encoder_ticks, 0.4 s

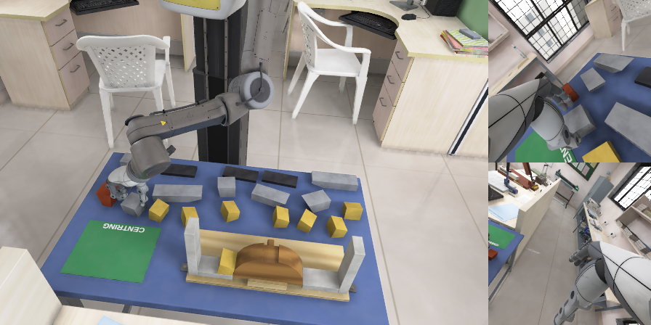R joints 44 106 -32 122 -93 60 -140, 488 -377 495, 0 0 -100, 100 0 0, 104, tips 9 -10 133, 25 112 135, 7 113 135, -11 113 131. L joints 35 16 -31 72 63 -73 -60, 630 73 56, 0 0 -100, -1 100 0, 56, tips 13 -15 134, 26 -87 136, 7 -87 135, -11 -43 71. Torso joints 906. Base. Camera 1141 606 799, -70 -27 -66, -39 92 4
2546,3258,1678,3437,988,2735,460,104,9,-10,133,25,112,135,7,113,135,-11,113,131,2443,2228,1693,2864,2762,1214,1362,56,13,-15,134,26,-87,136,7,-87,135,-11,-43,71,906,0,0,2048

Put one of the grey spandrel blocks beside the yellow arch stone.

2546,3258,1678,3437,988,2735,460,104,9,-10,133,25,112,135,7,113,135,-11,113,131,2444,2219,1688,2829,2764,1234,1339,56,13,-14,134,26,-88,136,7,-87,135,-11,-44,70,906,0,0,2048
